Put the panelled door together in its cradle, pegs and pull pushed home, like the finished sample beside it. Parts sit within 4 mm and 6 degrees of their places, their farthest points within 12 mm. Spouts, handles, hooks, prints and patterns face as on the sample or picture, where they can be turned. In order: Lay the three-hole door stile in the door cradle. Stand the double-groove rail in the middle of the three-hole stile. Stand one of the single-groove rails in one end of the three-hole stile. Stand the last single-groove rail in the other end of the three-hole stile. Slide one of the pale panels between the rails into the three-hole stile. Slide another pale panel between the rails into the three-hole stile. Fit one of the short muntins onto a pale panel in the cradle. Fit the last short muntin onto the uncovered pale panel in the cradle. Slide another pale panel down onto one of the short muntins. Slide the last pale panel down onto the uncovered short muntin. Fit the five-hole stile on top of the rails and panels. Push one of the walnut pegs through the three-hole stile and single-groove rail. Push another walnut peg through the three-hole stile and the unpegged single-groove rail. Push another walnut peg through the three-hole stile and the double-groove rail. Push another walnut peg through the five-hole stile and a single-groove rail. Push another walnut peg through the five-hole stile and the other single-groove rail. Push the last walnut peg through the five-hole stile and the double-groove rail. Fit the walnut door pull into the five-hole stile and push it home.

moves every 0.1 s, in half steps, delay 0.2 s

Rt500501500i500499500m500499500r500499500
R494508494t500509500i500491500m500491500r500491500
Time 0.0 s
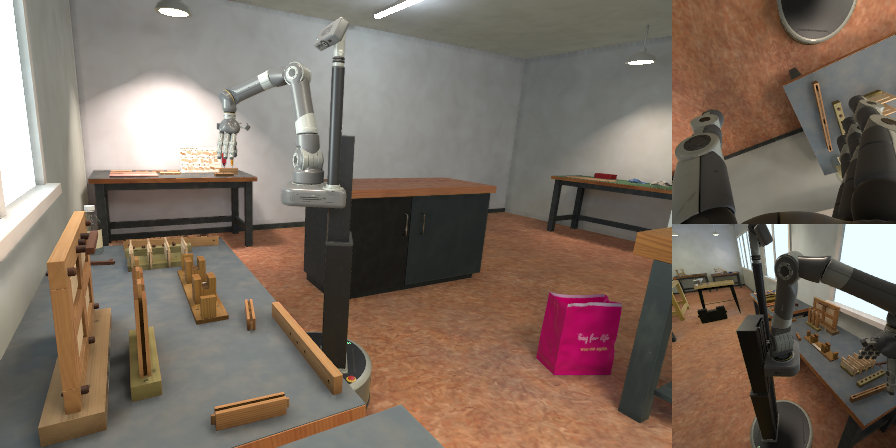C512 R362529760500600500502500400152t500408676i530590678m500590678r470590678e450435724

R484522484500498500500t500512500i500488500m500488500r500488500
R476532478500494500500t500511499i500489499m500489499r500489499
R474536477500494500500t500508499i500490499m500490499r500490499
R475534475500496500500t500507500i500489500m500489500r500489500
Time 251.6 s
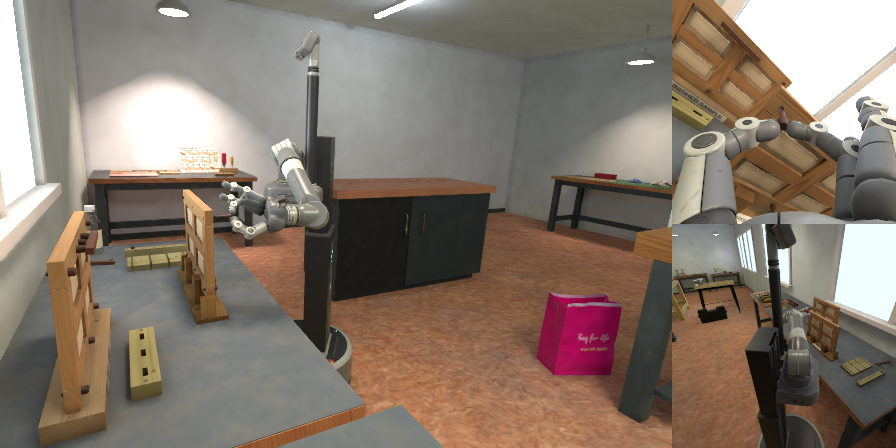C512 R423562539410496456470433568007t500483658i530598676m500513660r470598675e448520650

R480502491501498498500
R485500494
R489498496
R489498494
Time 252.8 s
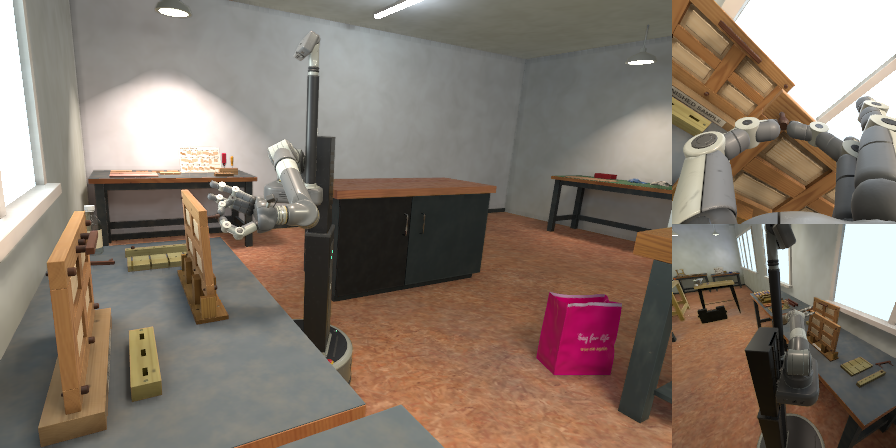C512 R415562535411497454468433567007t500483658i530598676m500513660r470598675e445521650

R490498497t500508496i500501499m500488494r500501499
R483500493t500512493i500502499m500482489r500502499
R480500491t500513492i500501499m500480487r500501499
R477500492497502501500i500499500m500479487r500499500
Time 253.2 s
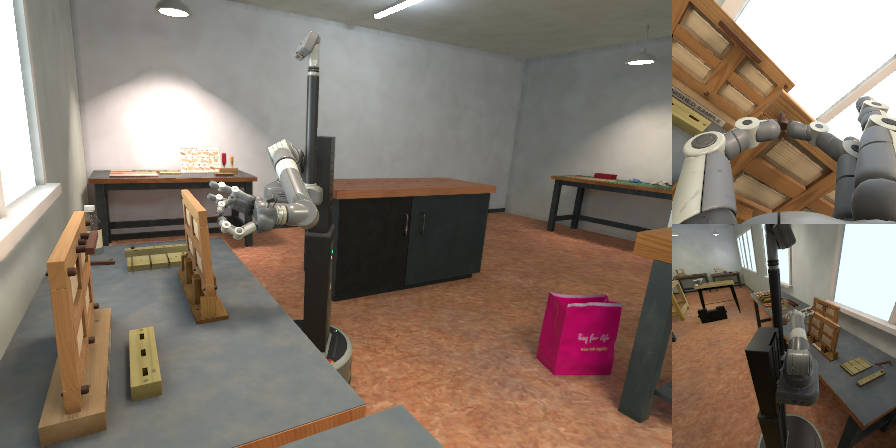C512 R415561535411497454468433567007t500483658i530598676m500514660r470598675e445521650

R475500491
R475500491i500497501r500497501
R475500491
R473500490
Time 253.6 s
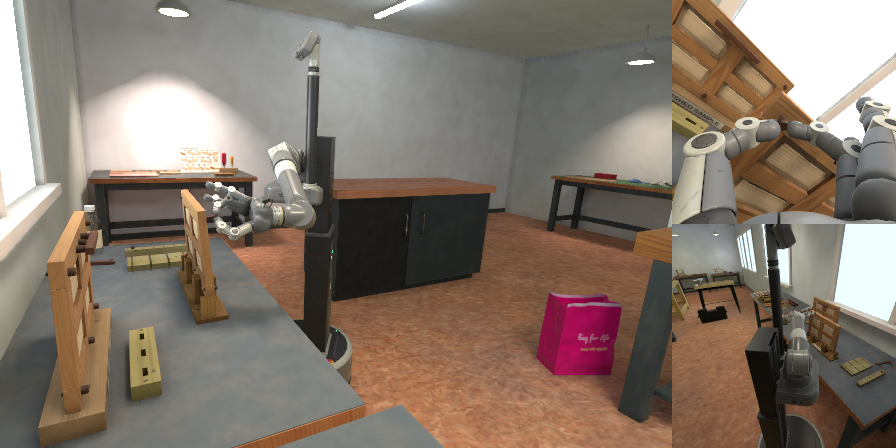C512 R412562533411496455469434568007t500483658i530598675m500514660r470598675e445524649

R473500490
R473500490
R472498489499502502500
R468500487
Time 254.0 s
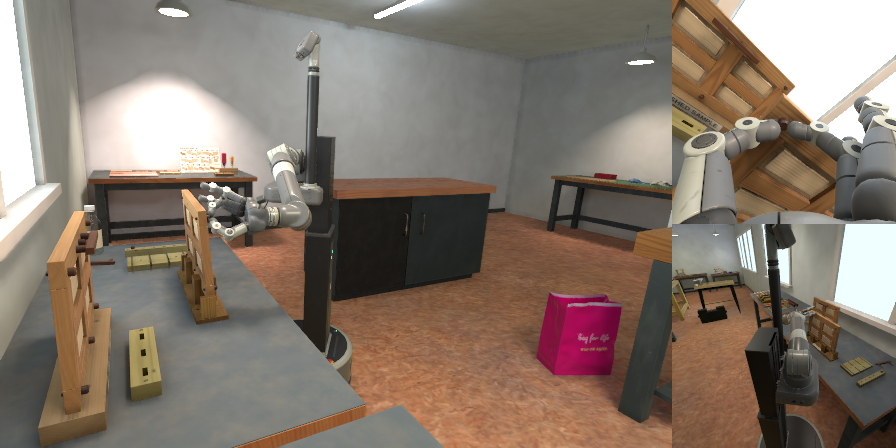C512 R409562531411496455469434568007t500483657i530596676m500514660r470596676e444525649

R470500488i500499501r500499501
hold
hold
R483500498t500509496i500499500m500482492r500499500
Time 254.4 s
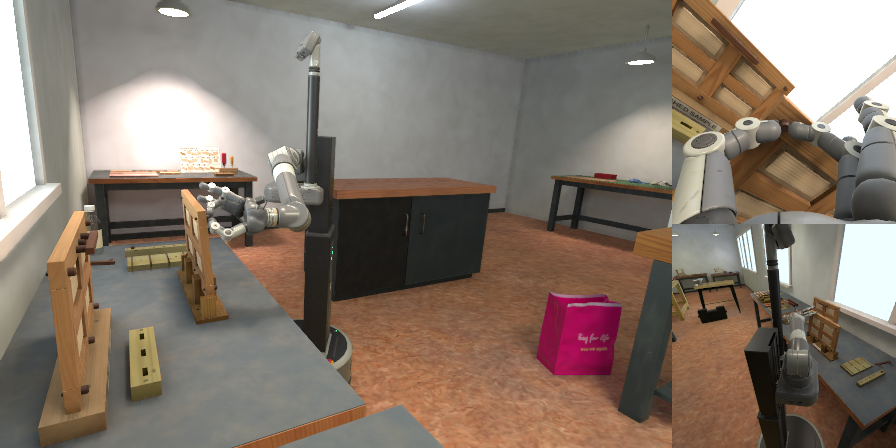C512 R408562531411495455469434568008t500484656i530595676m500515659r470596676e445528649

R494500503t500503499i500500499m500493498r500500499
R492500502t500499500m500501500
Rt500498500i500501500m500502500r500501500
R488500501t500497500i500501500m500503501r500501500
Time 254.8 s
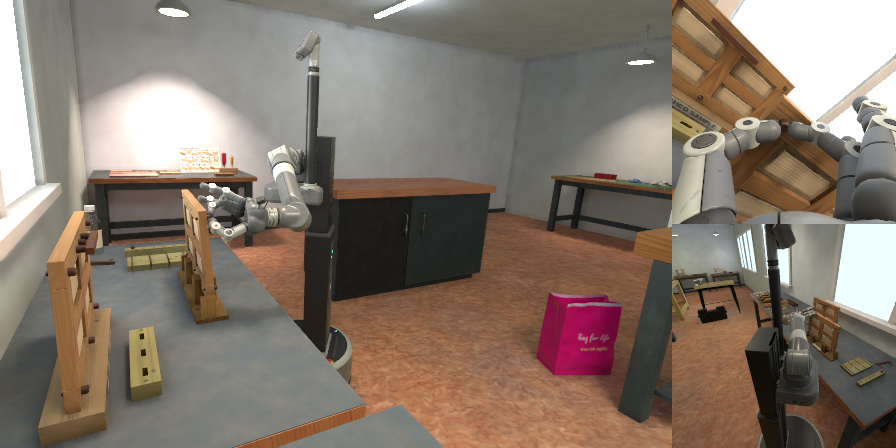C512 R409562531411495455469434568008t500484656i530594676m500515659r470594676e445526649

R496498503m500503501
R518498512
R538498523m500501500
R546500529t500499500i500502499r500502499
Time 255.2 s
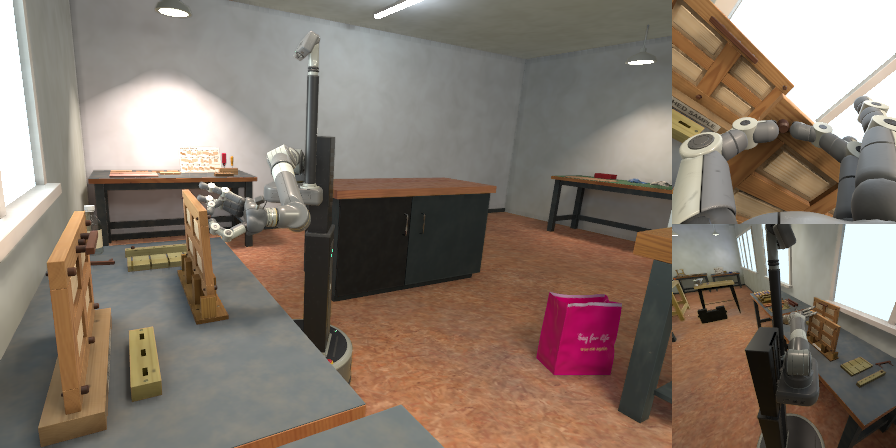C512 R408562532410495456470434569014t500481656i530595676m500518659r470596676e444526649

R541500534501500498500t500499501i500515492r500515492
R521506545501502494500t500498501i500519489r500519489
R499510561501506489500i500519488m500501501r500519488
R477514576502508483500t500499501i500515489r500515489
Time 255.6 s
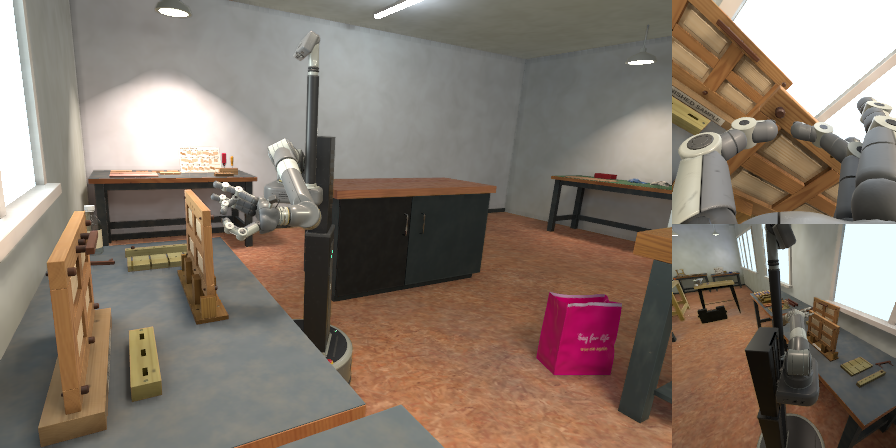C512 R417562538411496455469434568015t500480656i530603672m500518659r470603672e445520650

R461516588503508481500t500499501i500511491r500511491
R453518595504510480500i500507494r500507494
R451520594503510477500i500504496e443434530
R451520594503512479500r500502498
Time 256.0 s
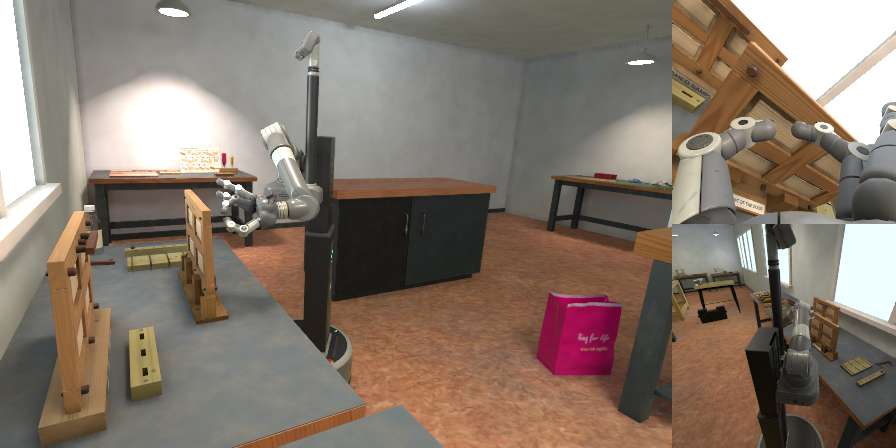C512 R412566556409508459463437568017t500479657i530621660m500519660r470622659e437504653

R451522594504512480500
R454520593505510478500
R453520595503510477500i500501500e449446543
R451522594503510479500e448452545
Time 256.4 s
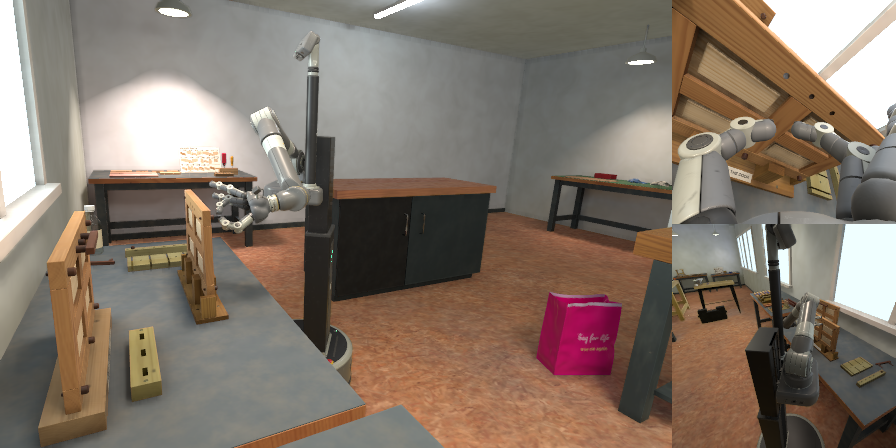C512 R402571577409523464458442569017t500478658i530624657m500519660r470624657e426490661

R450524591504510480500e452456547
R449524590505510478500e449458552
R447522589503510477500e446460557
R442524587503510477500
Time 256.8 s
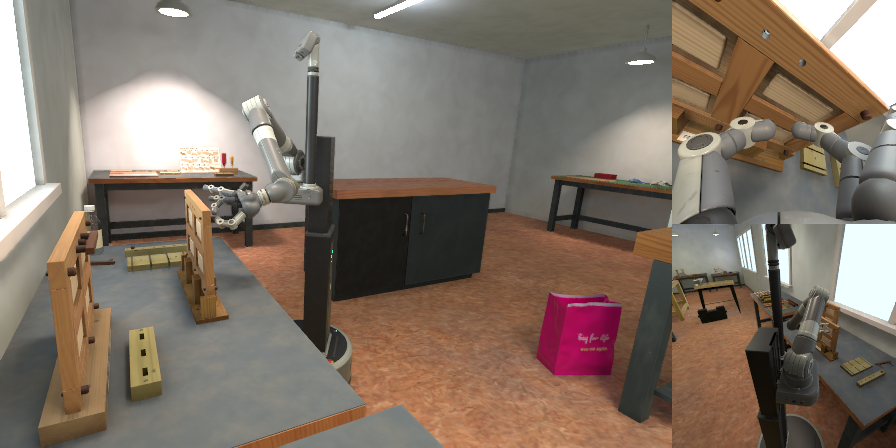C512 R391576597413538470453447571017t500478658i530625657m500519660r470624657e414478671

R438526585503510477500
R437526582503510477500
R435524578505508478500e444476570
R430526574504508475500
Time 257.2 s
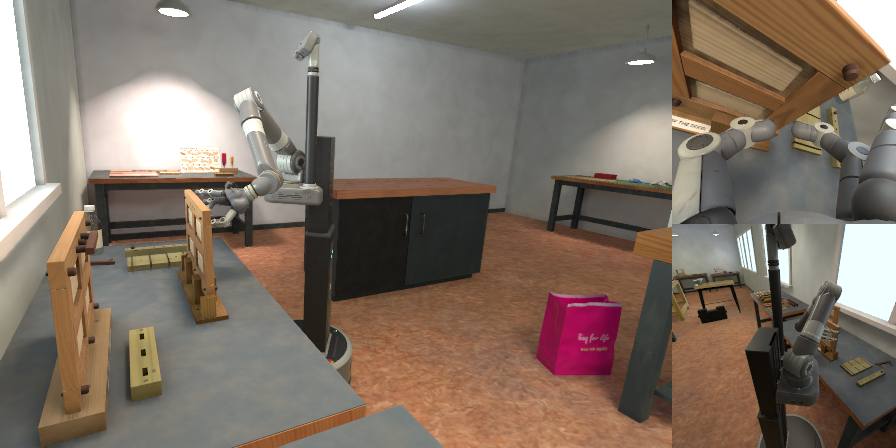C512 R378582617419554477449455573017t500478658i530625657m500519660r470624657e403470685

R425528571504510475500
R423528567503508477500
R420528564504508475500e447496576
R416530559503510474500e446506575
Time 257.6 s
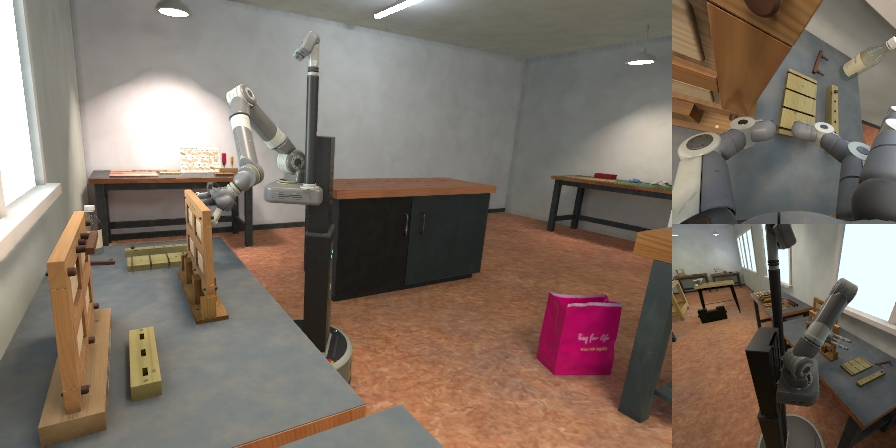C512 R362589633429568484446462575017t500478658i530625657m500519660r470624657e391465701

R411532552503510474500e448512570
R409532546503508474500e451520565
R407530541503508474500e450528559
R405532537504508475500e447538551
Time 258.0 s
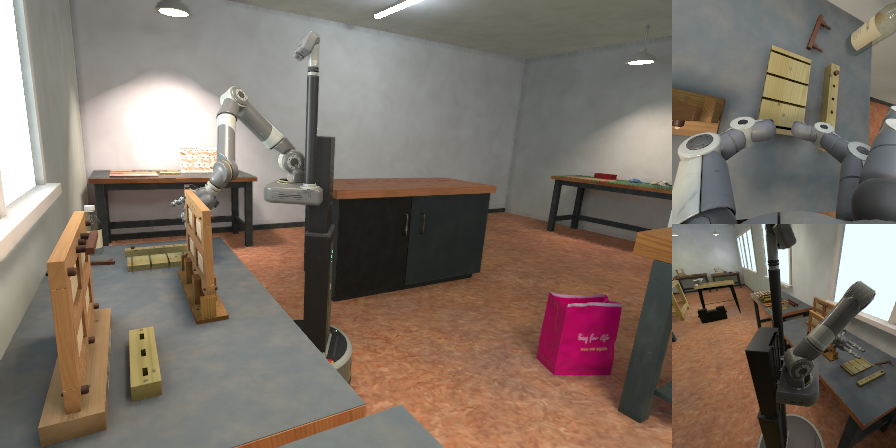C512 R343596646442581490445470578017t500478658i530625657m500519660r470624657e379466717

R403532532503508477500e446548546
R402532529502508476500e445560543
R402532526503508474500e445570538
R398532524503510474500e445580529
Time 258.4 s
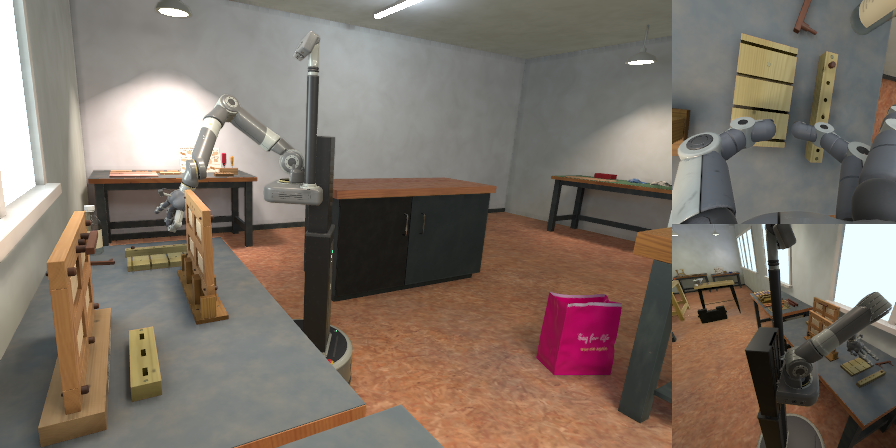C512 R322604654459591496446479581017t500478658i530625657m500519660r470624657e368474729

R397530522503510477500e449586518
R404528521503508477500
R412526520503506479500
R420526518502506480500
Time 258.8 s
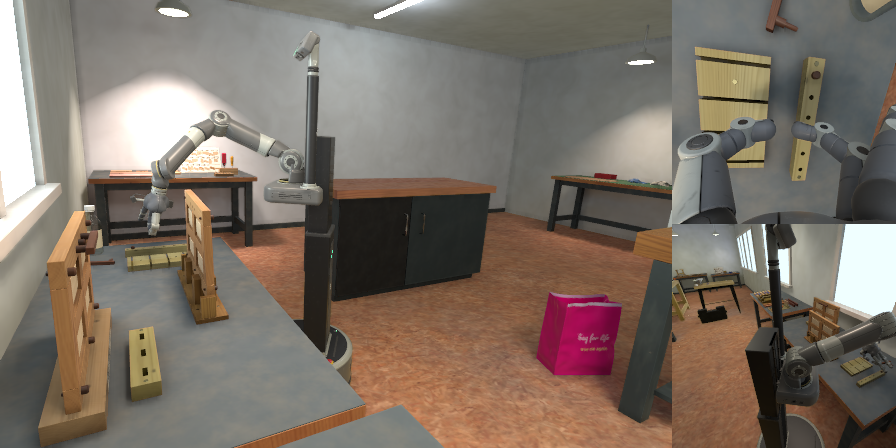C512 R303610658475597500448487584017t500478658i530625657m500519660r470624657e356492735

R428526515502506483500
R437530516502506488500
R455532512500506491500
R476530507500504496500
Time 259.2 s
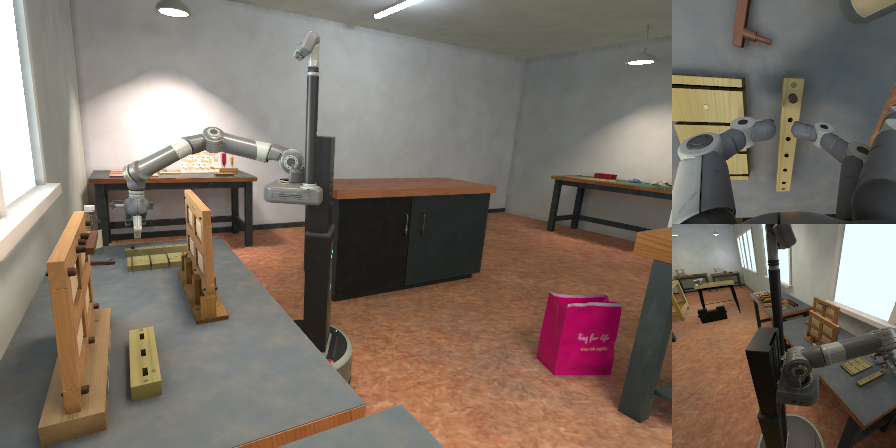C512 R284617663494600503451494587017t500478658i530625657m500519660r470624657e349512732

R489518503
hold
hold
R500498500
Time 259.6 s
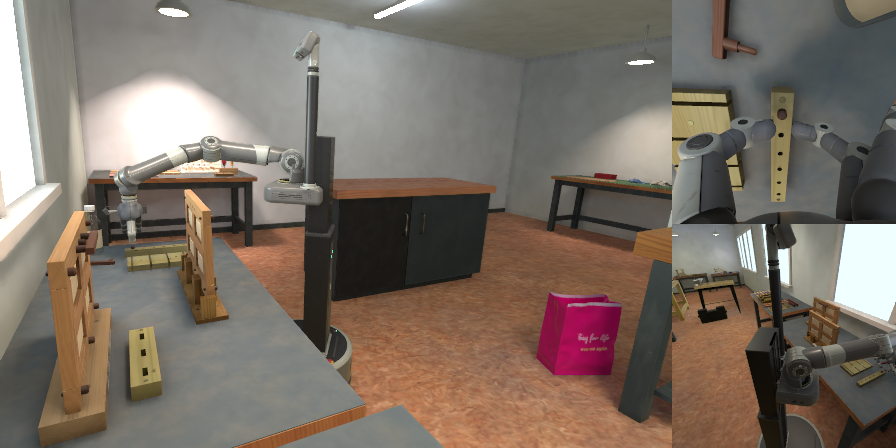C512 R279623664498600503453496588017t500478658i530625657m500519660r470624657e348522727

R500502500
R501516498503498499500
R501530498t500505500m500495500
R501534498
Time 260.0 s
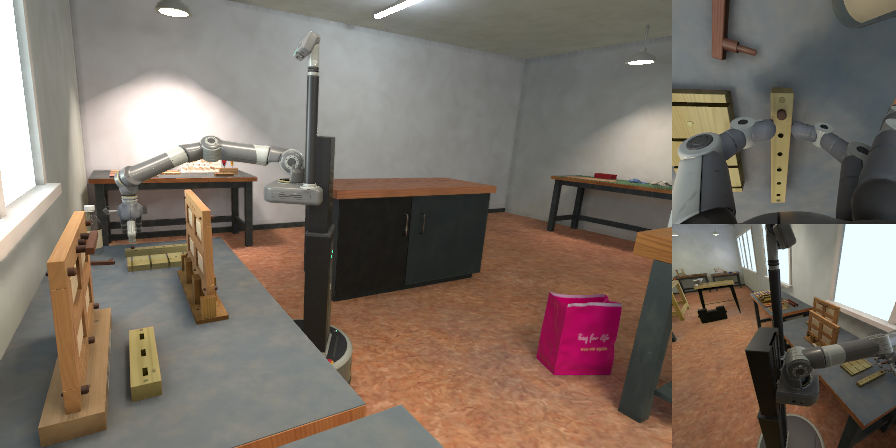C512 R279623665497600504452495588017t500478658i530625657m500519660r470624657e348522727

R500526500t500505500m500495500
R501514503t500504500m500495500
Rt500503500m500495500
R500500500t500499499m500498499
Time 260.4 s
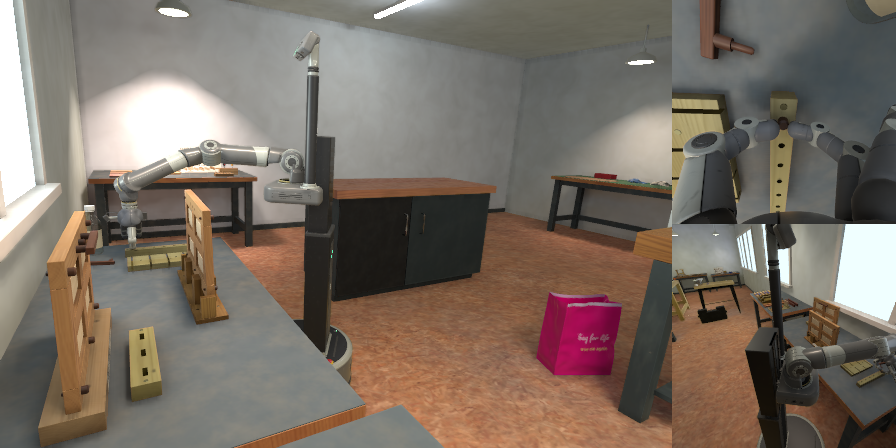C512 R279629664498600505452495587008t500483658i530625657m500514660r470624657e348527725

Rt500502498i500498502m500495497r500496503
Rt500504497i500493506m500492495r500493506
R500500500t500505497i500491508m500491495r500492506
Rt500506497i500491507m500490495r500492506
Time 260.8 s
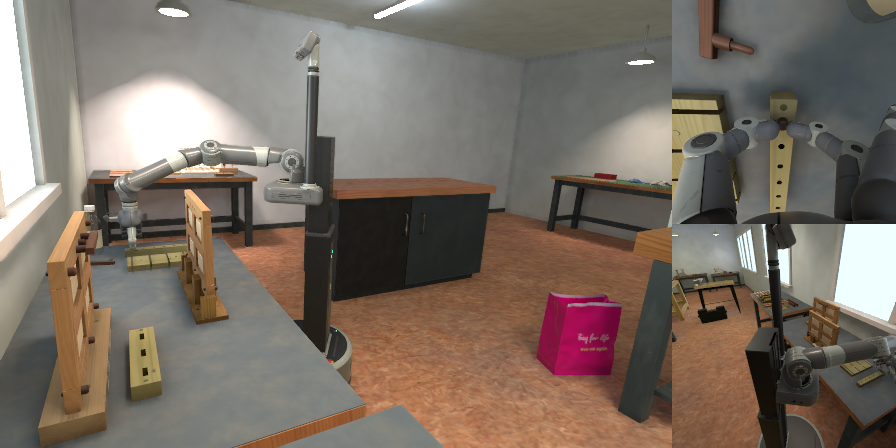C512 R279630664498600505452495587008t500482658i530624658m500513660r470623658e348527725

Ri500492506r500492506
Ri500493505r500492505
R500498500i500497502r500492505
R500490500r500492505
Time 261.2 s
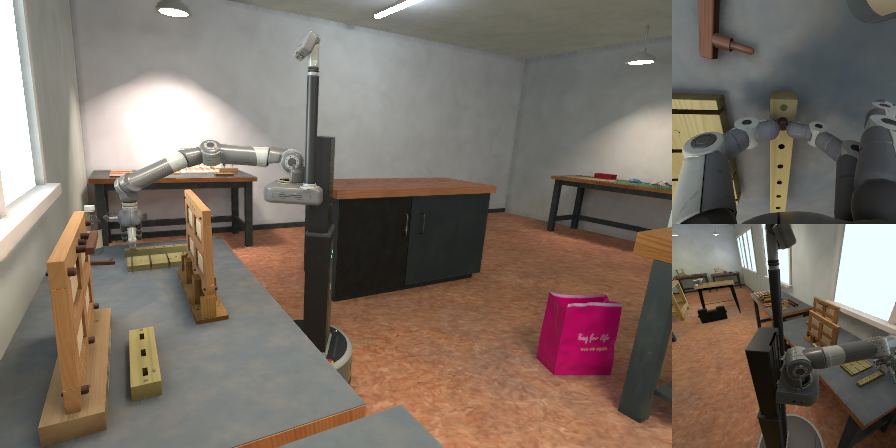C512 R279629664498600505452495587007t500482658i530610669m500513660r470613666e348527725

R500480500i500501499r500493504
R500468500r500493504
R503462499r500493504
R510458499501498503500
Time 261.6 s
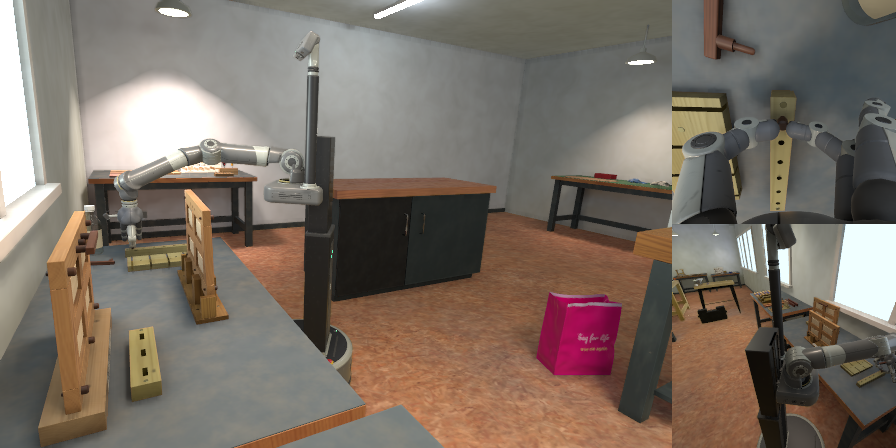C512 R279626664497600505452495587007t500482658i530605672m500513660r470604671e348526725

R521458495499498506500r500494503
R540460490498496512500
R556468485499494515500
R569470483497492519500
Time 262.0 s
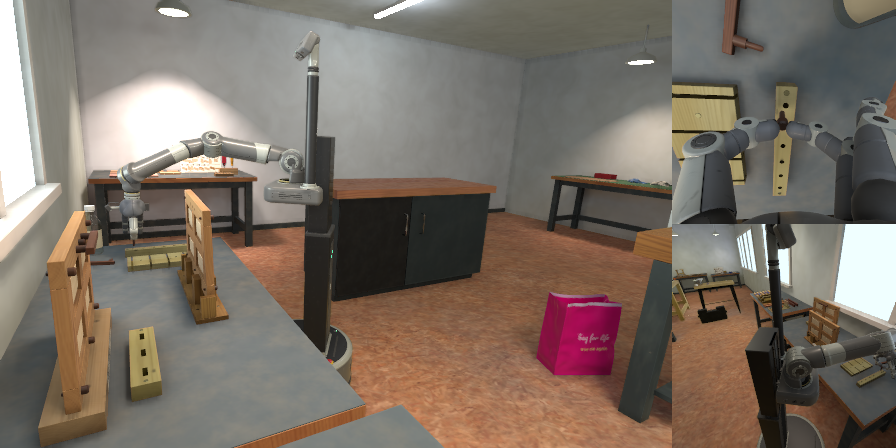C512 R282617663493600504451493587007t500482658i530603673m500513660r470597675e349517729

R578470478497492521500
R585470478498492524500
R594468474497490526500
R598466474496490525500
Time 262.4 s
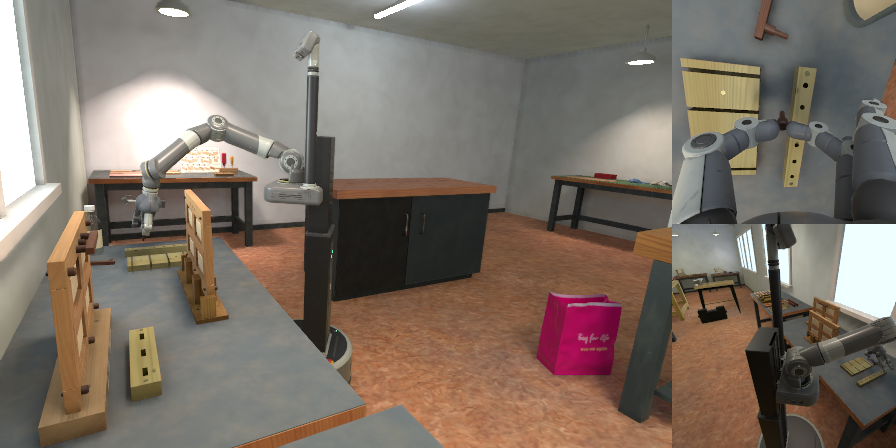C512 R298610659477597501448486584007t500482658i530603674m500513660r470595676e353498734

R600464475496490525500e556420471
R598464474496490528500e559430463
R598464471496490528500e560440457
R598464471497490526500e559450455
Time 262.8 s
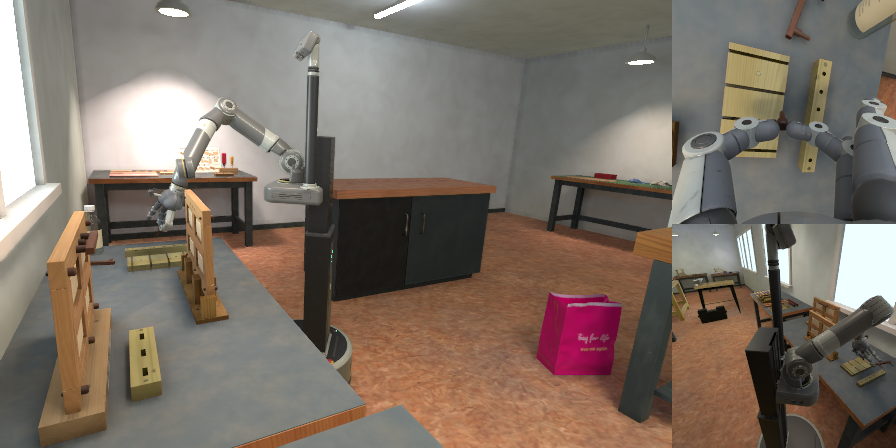C512 R319602653457590496445478580007t500482658i530603674m500513660r470595676e365478730

R596466470497490526500e556460451
R596466470496490528500e554470447
R595466467496490528500e554480443
R594466465496492528500e553488436
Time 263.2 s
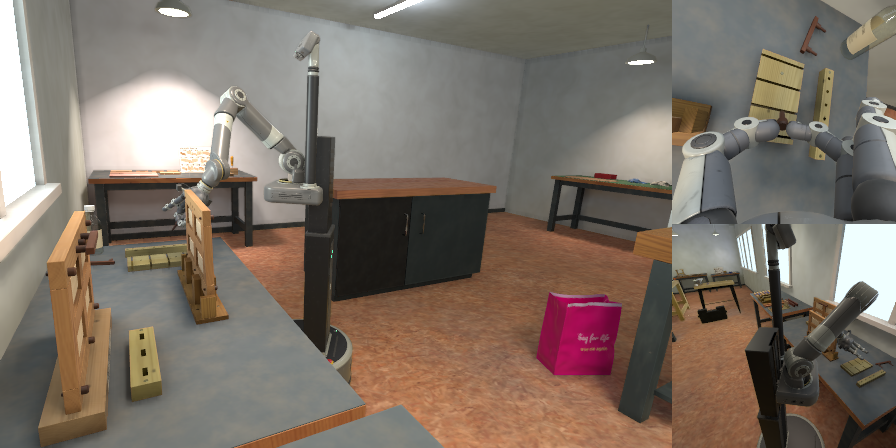C512 R340594646439579489444468577007t500482658i530603674m500513660r470595676e378466720

R592466461497492530500e552496430
R588468455497490530500
R582468449495490529500
R581468444495490529500
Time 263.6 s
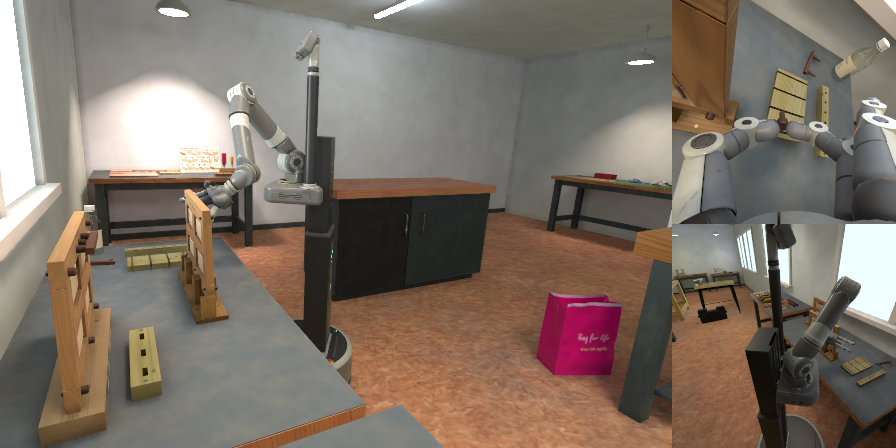C512 R358587639426565482446459574007t500482658i530603674m500513660r470595676e390462706

R576468436497490530500
R569468428497490530500
R562468424496490528500e552534433
R558468422495490529500e550536438
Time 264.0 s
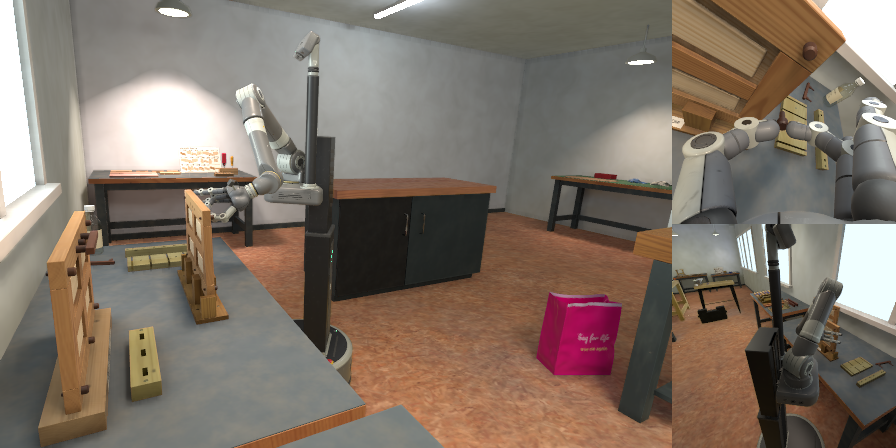C512 R378578624414544473452448571007t500482658i530603674m500513660r470595676e404465689

R555470420495490529500e553540440
R554470418495490529500e555540445
R550470416495490529500e553542449
R546470416495488529500e547544455
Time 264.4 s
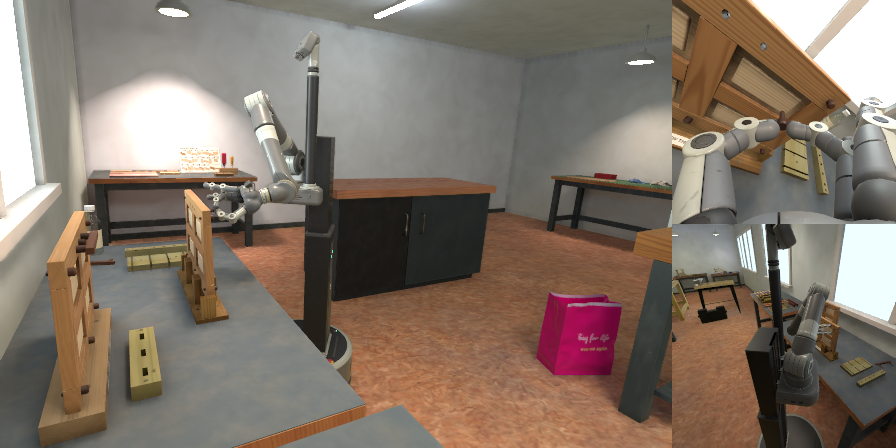C512 R391570606409523465459440569007t500482658i530603674m500513660r470595676e416473675

R537472420496488528500e537544461
R526478427497490523500
R507484445498494517500
R492492464497496510500
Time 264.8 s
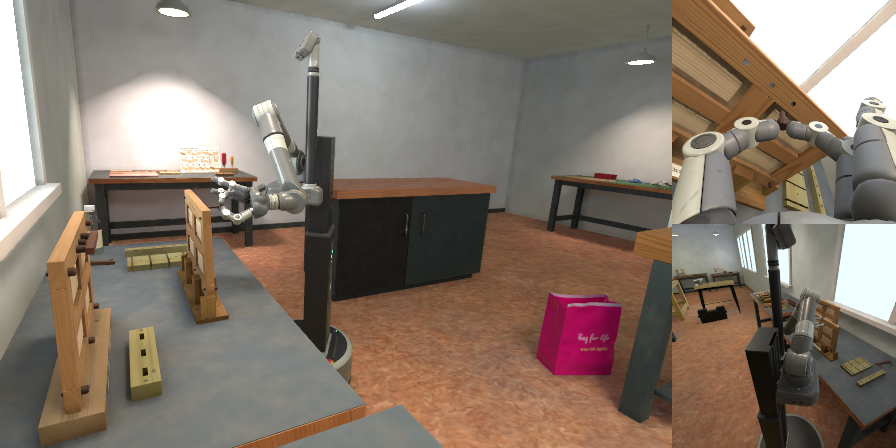C512 R400564587409502458467434568007t500482658i530603674m500513660r470595676e426483665

R489496483498496504500
hold
hold
hold
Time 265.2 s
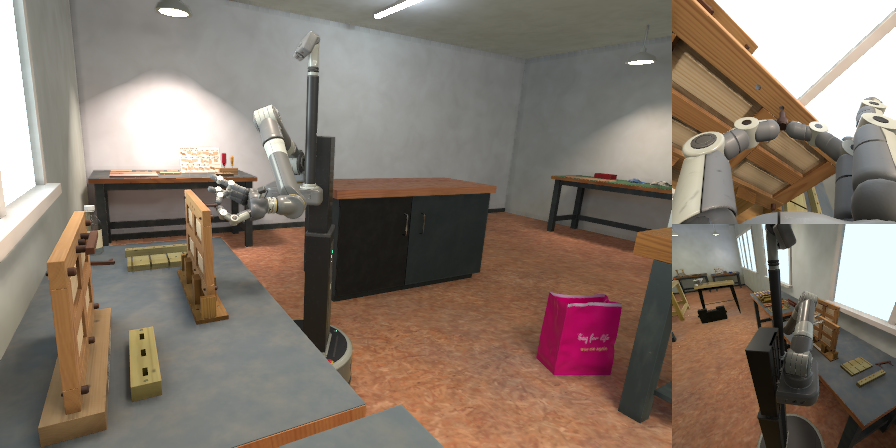C512 R400562580410496456470433568007t500482658i530603674m500513660r470595676e428487662

hold
hold
R501500503
hold
hold
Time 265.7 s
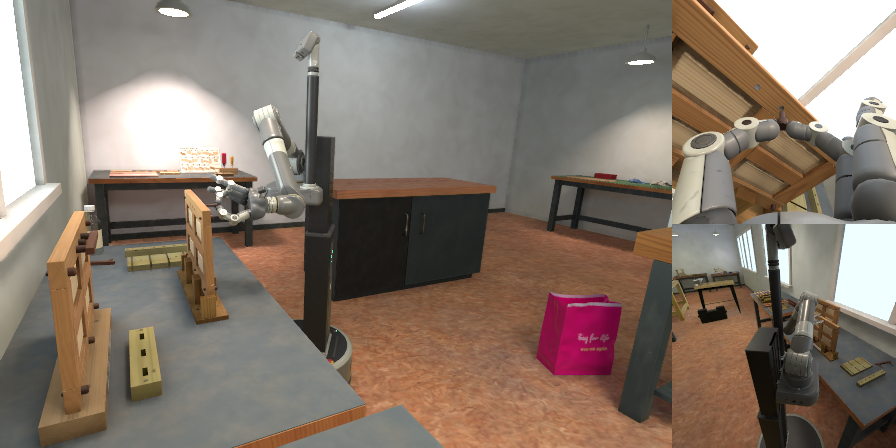C512 R400562580410496456469433568007t500482658i530603674m500513660r470595676e428487662

R498500499
R489500494
R482500490
R482500490
R488500493
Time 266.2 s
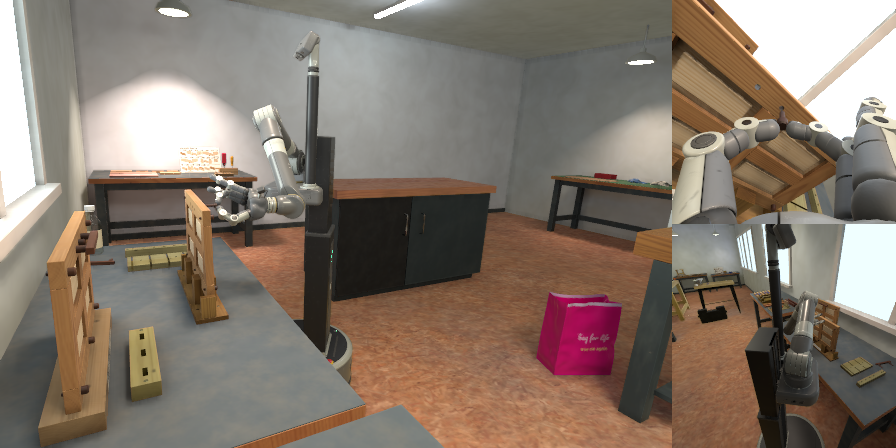C512 R399562580410496456469433568007t500482658i530603674m500513660r470595676e427487662

R489500496
R489498496
R487498495
R489498496
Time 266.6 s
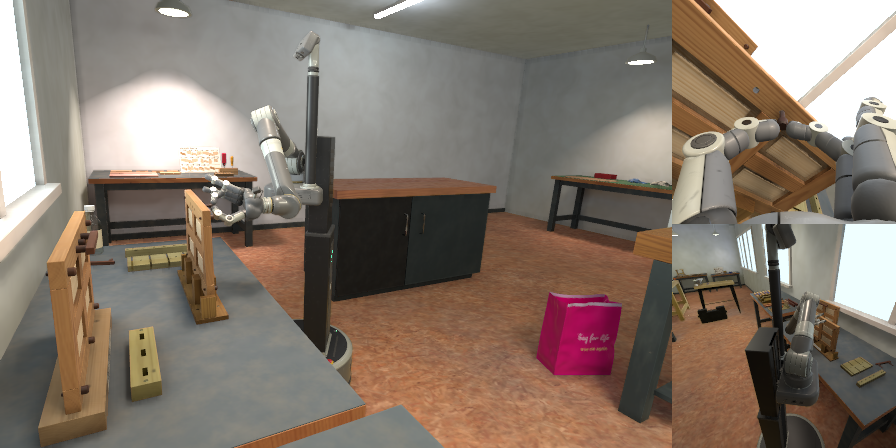C512 R396562578410496456469433568007t500482658i530603674m500513660r470595676e425488662

R489498496
R489496494
hold
hold
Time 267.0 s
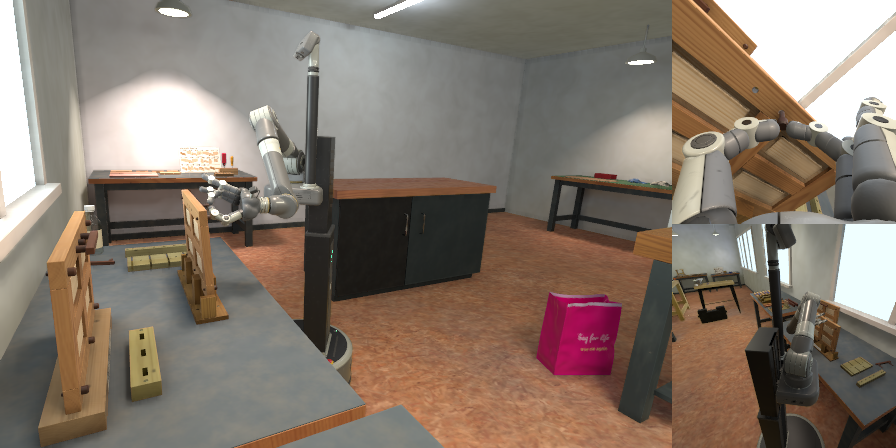C512 R394562577410496456469433568007t500482658i530603674m500513660r470595676e424488662

hold
R489500496t500510495i500506496m500486492r500502500e486504501
R481500492t500513492m500481488r500501500
R475500491m500480488
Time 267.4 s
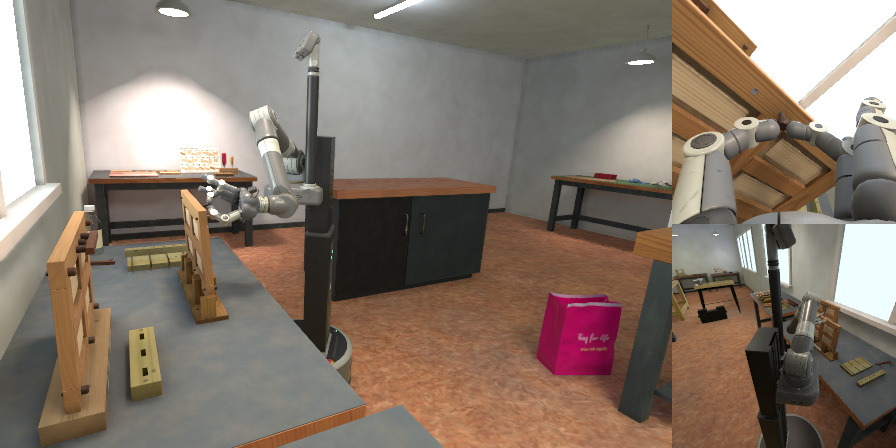C512 R393561576411496456469433568007t500482658i530603674m500513660r470595676e424488662

R474500488t500514492r500498501
R474500488i500504497
R473500490
R473498490499502502500
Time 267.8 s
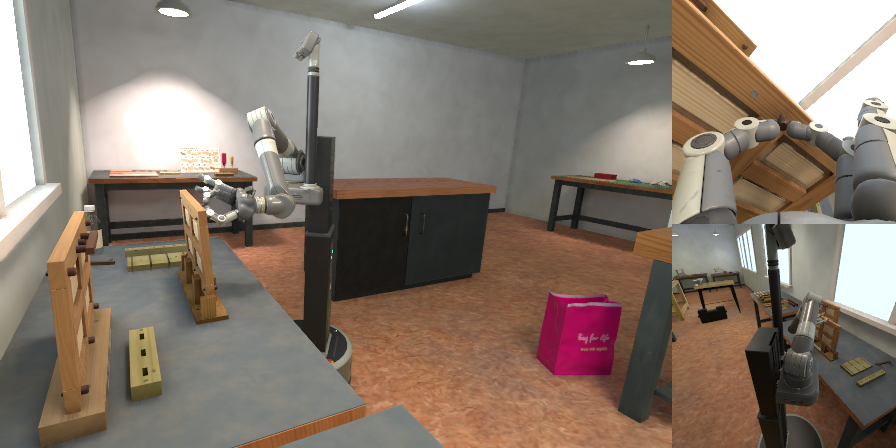C512 R390562574411496456469433568007t500483658i530604673m500513660r470596676e421490662

R474500488
R474500488
R473498490
R473498490m500478487
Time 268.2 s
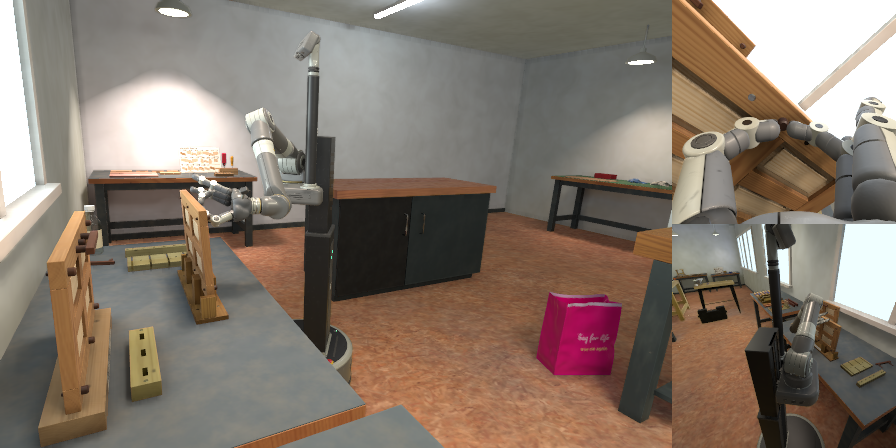C512 R387562573410496456470433568007t500483657i530602674m500514660r470595676e420491662

hold
hold
R488498498t500506497i500503498m500488495
R496498503t500501500i500501500m500499500
R496498503t500499500m500501500
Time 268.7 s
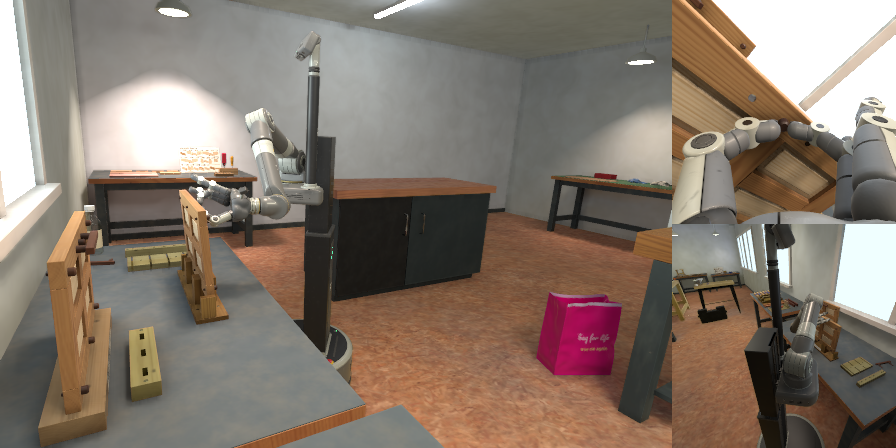C512 R386562572410496456470433568008t500483657i530602674m500514660r470595676e419491662

Rt500497500m500503500
Rt500496500m500504501
R499500502t500499500m500501500r500502499
R518500510t500491501i500510494m500509500r500513493
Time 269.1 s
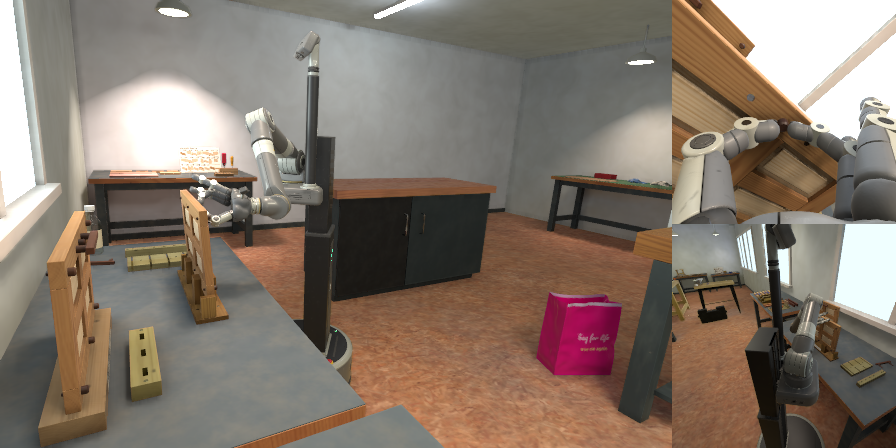C512 R386562573410496456470433568010t500482657i530602674m500515659r470595676e420491662

R535500519t500481502i500513491m500516500r500517491
R540498522t500480507m500524511r500516490
R533498518t500477516i500511492m500526518r500516489
R517500511t500472516i500510492m500523514r500513490
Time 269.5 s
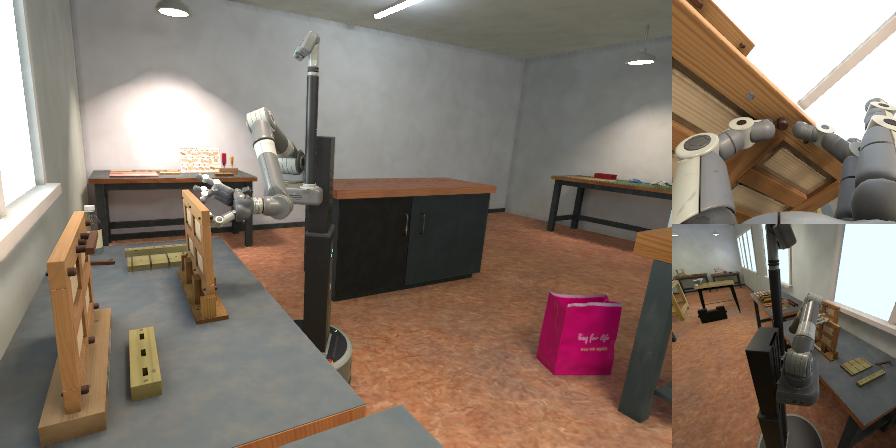C512 R390562575410496456470433568026t500474658i530610669m500523660r470605671e422490662

Rt500469512i500508493m500522507r500510492
Rt500469505i500505495m500527502
Rt500472502m500526502r500503497
R499498502t500476500i500505496m500522502r500504496
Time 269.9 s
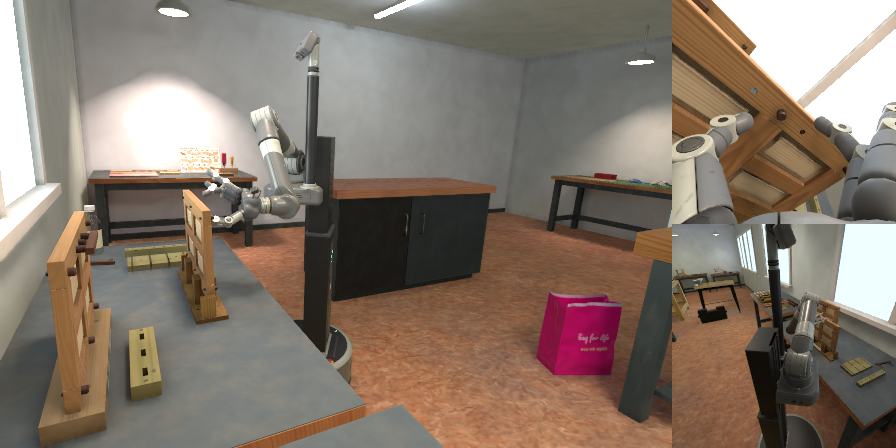C512 R394562577410496456470433568087t500443674i530622659m500553677r470622660e425488662

Ri500505496m500516500
Rt500491499m500510499
Rt500497499 B500500501
Rr500505496 B498500505
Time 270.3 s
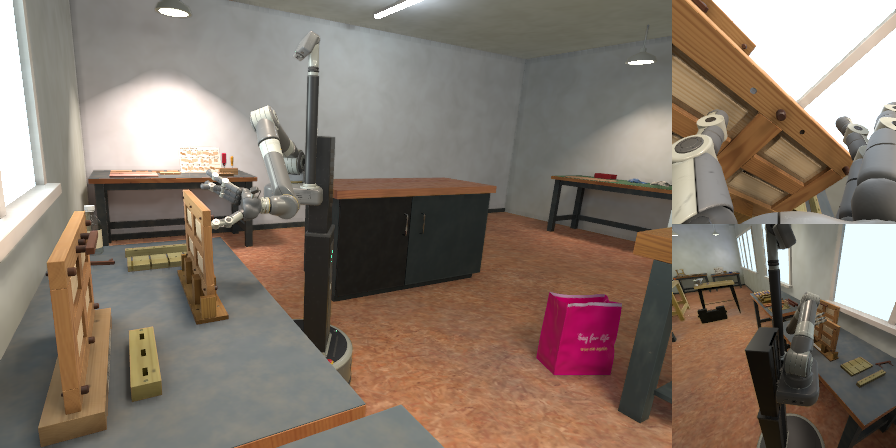C512 R394562577410496456470433568148t500412676i530622659m500583679r470622660e425488662

B495500511
Rt500499500m500501500r500503497 B492500519
B490500527
R503500499 B487500534
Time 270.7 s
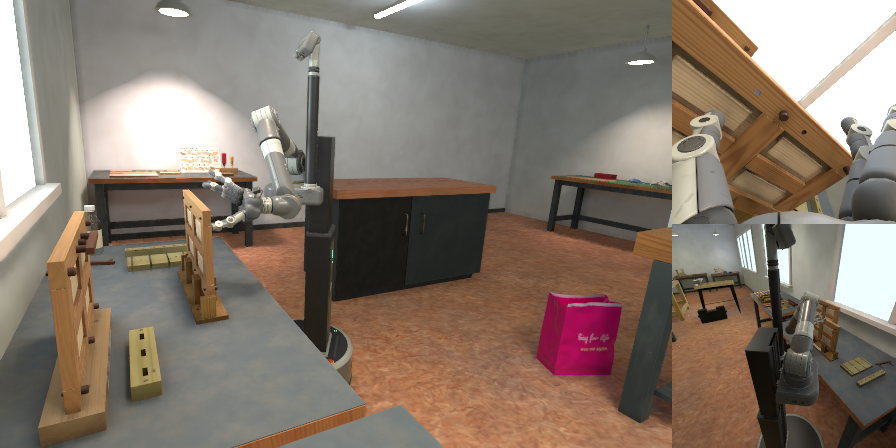C512 R397562576411496455469433568152t500410676i530625657m500588678r470624657e427488661

B484499540
B481499546
B479499552
R502498501 B476499557
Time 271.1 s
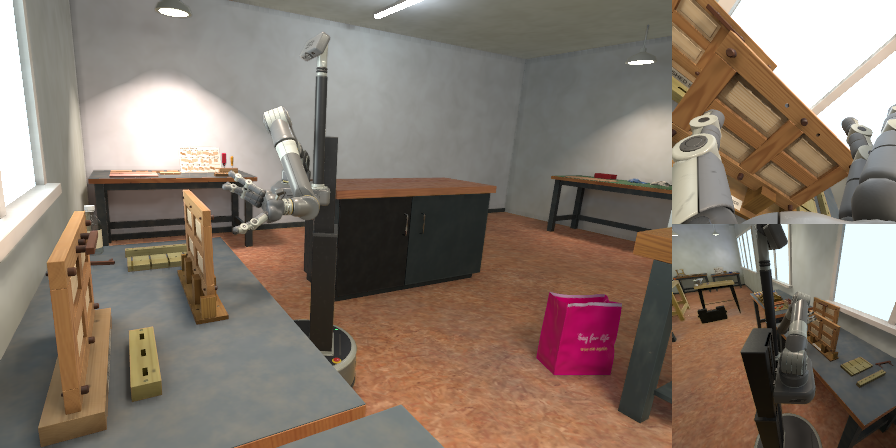C512 R416562572415496448464433565152t500409676i530625657m500589678r470625656e441489658

B474499563
R504500502 B473498567
Re495504497 B471498572
B469498573
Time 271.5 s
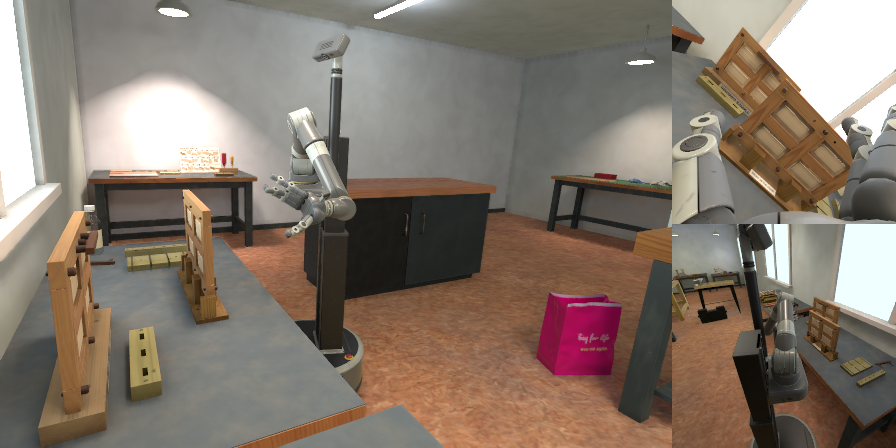C512 R462562567426496432452433557152t500409676i530625657m500589678r470625656e467489657

R499498502 B468498577
B468497579
B467497581
R501498503 B467497579
